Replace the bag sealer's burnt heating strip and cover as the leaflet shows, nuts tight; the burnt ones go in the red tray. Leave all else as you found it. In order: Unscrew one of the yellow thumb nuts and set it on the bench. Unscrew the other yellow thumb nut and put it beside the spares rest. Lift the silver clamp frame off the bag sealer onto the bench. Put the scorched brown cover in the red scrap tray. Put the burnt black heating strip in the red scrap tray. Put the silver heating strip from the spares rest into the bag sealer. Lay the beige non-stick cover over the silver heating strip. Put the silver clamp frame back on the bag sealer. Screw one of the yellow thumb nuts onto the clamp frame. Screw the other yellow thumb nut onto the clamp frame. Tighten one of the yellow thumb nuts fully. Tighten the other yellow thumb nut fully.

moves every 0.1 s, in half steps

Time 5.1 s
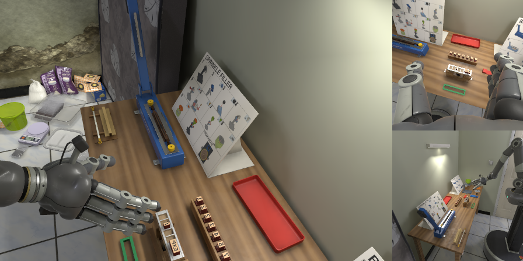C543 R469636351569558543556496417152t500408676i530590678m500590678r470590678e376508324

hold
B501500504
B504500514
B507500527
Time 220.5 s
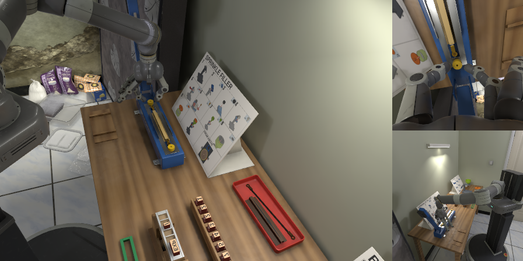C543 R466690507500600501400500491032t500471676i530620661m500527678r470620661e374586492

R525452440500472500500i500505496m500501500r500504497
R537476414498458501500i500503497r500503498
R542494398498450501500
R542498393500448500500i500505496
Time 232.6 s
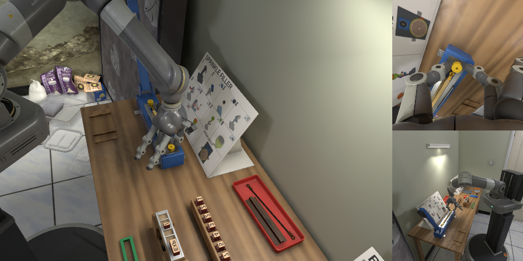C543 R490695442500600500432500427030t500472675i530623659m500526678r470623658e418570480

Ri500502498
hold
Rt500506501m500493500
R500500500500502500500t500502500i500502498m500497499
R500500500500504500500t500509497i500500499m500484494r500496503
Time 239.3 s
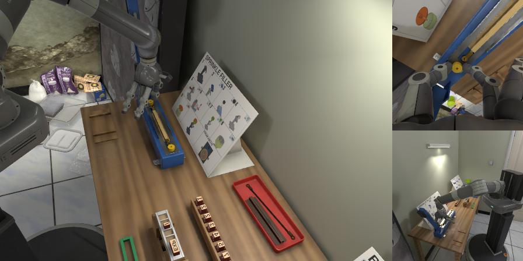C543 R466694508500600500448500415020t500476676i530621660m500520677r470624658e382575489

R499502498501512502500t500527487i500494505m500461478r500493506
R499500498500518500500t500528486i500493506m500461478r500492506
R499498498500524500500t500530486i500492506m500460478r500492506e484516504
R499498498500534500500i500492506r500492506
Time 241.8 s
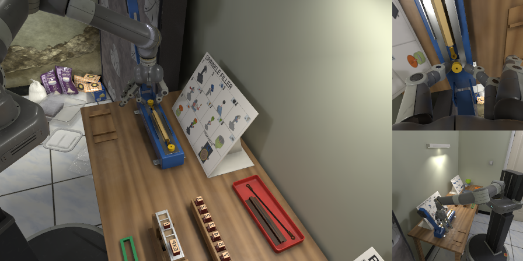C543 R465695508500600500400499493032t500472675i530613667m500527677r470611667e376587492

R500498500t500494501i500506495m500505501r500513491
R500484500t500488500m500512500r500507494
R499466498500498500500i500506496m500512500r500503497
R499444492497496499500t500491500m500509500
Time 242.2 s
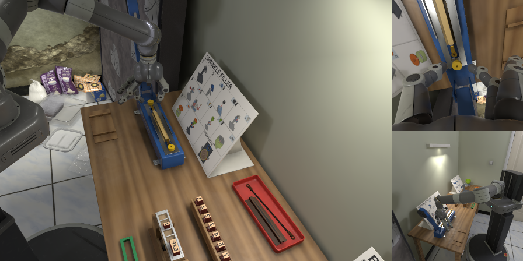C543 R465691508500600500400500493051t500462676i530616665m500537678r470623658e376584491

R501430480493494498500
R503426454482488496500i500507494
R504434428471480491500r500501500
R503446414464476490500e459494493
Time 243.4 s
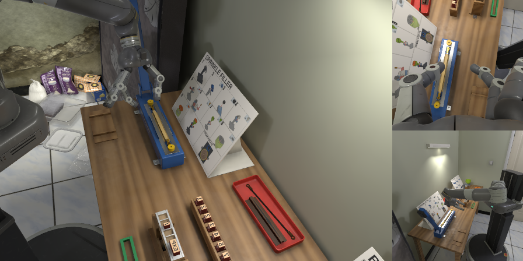C543 R466660464527583451412500452059t500458676i530625657m500540678r470625657e353579486

hold
R500500500
hold
hold
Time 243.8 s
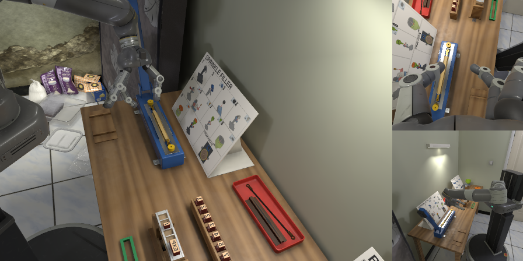C543 R467660463528582450413500451059t500458676i530625657m500540678r470625657e352580486

hold
hold
hold
hold
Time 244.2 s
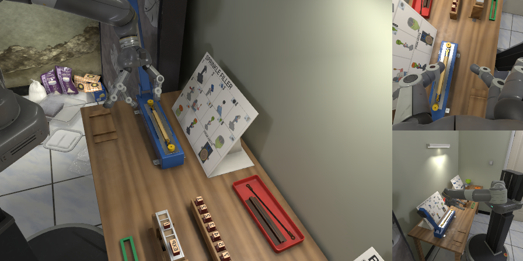C543 R467660463528582450413500452059t500458676i530625657m500540678r470625657e352580486

hold
hold
hold
hold
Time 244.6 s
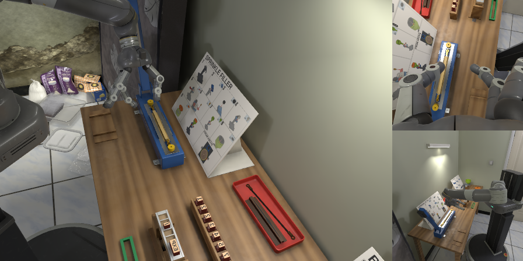C543 R467660463528582450413500452059t500458676i530625657m500540678r470625657e352580486

done
